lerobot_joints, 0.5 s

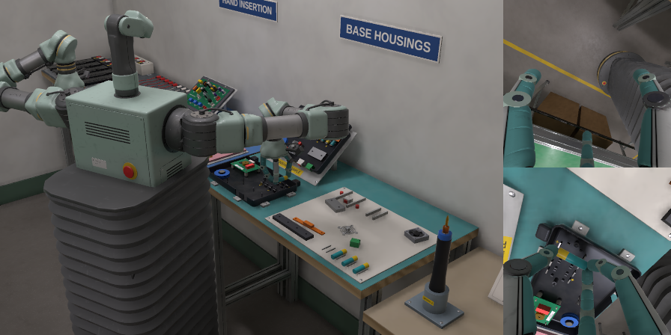R joints 86 46 -100 114 -128 96 66, 450 -216 841, 3 -2 -100, -90 43 -3, 34, tips 0 -57 148, 8 4 147, -7 5 147. L joints 113 97 -79 138 -128 151 -72, 220 422 1040, 0 0 -100, 56 -83 0, 142, tips 0 82 147, 71 -41 147, -71 -41 147. Torso joints 330. Base. Camera -1076 -988 1711, 78 44 -44, 48 -88 -2
{"right_j1.pos": 86.4, "right_j2.pos": 45.8, "right_j3.pos": -99.7, "right_j4.pos": 114.2, "right_j5.pos": -128.5, "right_j6.pos": 95.8, "right_j7.pos": 65.9, "right_grip.pos": 24, "right_thumb_x.pos": 0.0, "right_thumb_y.pos": -57.0, "right_thumb_z.pos": 148.2, "right_index_x.pos": 7.6, "right_index_y.pos": 4.5, "right_index_z.pos": 147.0, "right_middle_x.pos": -7.4, "right_middle_y.pos": 4.6, "right_middle_z.pos": 146.6, "left_j1.pos": 113.2, "left_j2.pos": 96.8, "left_j3.pos": -79.0, "left_j4.pos": 138.4, "left_j5.pos": -127.5, "left_j6.pos": 150.7, "left_j7.pos": -71.5, "left_grip.pos": 100, "left_thumb_x.pos": 0.0, "left_thumb_y.pos": 82.0, "left_thumb_z.pos": 146.6, "left_index_x.pos": 71.1, "left_index_y.pos": -41.0, "left_index_z.pos": 146.5, "left_middle_x.pos": -71.1, "left_middle_y.pos": -41.0, "left_middle_z.pos": 146.5, "t1.pos": 329.8, "forward.pos": 0.0, "left.pos": 0.0, "turn_left.pos": 0.0}

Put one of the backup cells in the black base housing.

{"right_j1.pos": 84.0, "right_j2.pos": 44.1, "right_j3.pos": -99.9, "right_j4.pos": 111.9, "right_j5.pos": -130.2, "right_j6.pos": 94.1, "right_j7.pos": 67.2, "right_grip.pos": 13, "right_thumb_x.pos": 0.0, "right_thumb_y.pos": -52.8, "right_thumb_z.pos": 148.3, "right_index_x.pos": 6.3, "right_index_y.pos": 1.2, "right_index_z.pos": 145.9, "right_middle_x.pos": -5.7, "right_middle_y.pos": 1.3, "right_middle_z.pos": 145.1, "left_j1.pos": 113.2, "left_j2.pos": 96.8, "left_j3.pos": -79.0, "left_j4.pos": 138.4, "left_j5.pos": -127.5, "left_j6.pos": 150.7, "left_j7.pos": -71.6, "left_grip.pos": 100, "left_thumb_x.pos": 0.0, "left_thumb_y.pos": 82.0, "left_thumb_z.pos": 146.6, "left_index_x.pos": 71.1, "left_index_y.pos": -41.0, "left_index_z.pos": 146.5, "left_middle_x.pos": -71.1, "left_middle_y.pos": -41.0, "left_middle_z.pos": 146.5, "t1.pos": 329.8, "forward.pos": 0.1, "left.pos": -0.1, "turn_left.pos": 0.0}
